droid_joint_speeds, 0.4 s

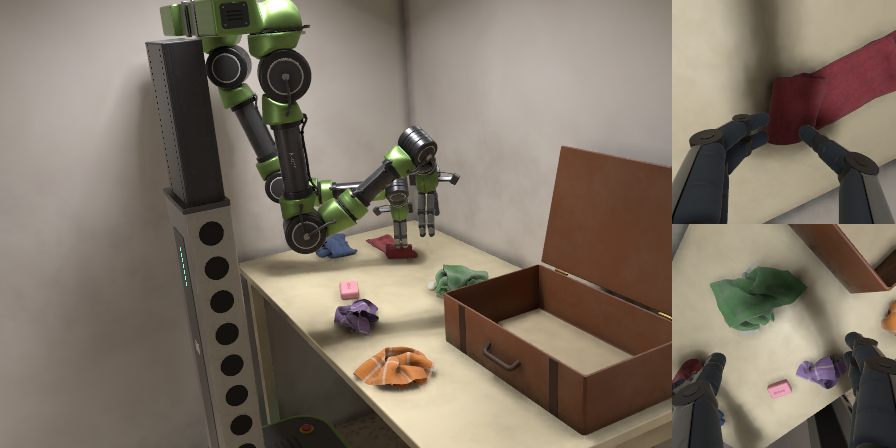R joints 17 -5 131 37 -100 130, 436 -257 252, 7 0 -100, -67 -74 -5, 126, tips 0 -75 146, 12 74 147, -12 74 147. L joints -25 12 78 -48 -84 -95, 548 112 64, 8 12 -99, 54 83 14, 32, tips 0 25 146, 12 -24 146, -12 -24 147. Torso joints 711. Base. Camera -457 -1692 815, 38 87 -31, 90 -42 -9

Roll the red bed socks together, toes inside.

[0.00, 0.00, 0.00, 0.00, 0.00, 0.00, 0.00, 0.000, 0.000, 0.000, 0.000, 0.000, 0.000, 0.000, 0.000, 0.000, -0.01, 0.03, -0.22, -0.05, 0.13, 0.16, 0.75, 0.000, 0.000, 0.000, 0.000, 0.000, 0.000, 0.000, 0.000, 0.000, 0.000, 0.000, 0.000, 0.000]
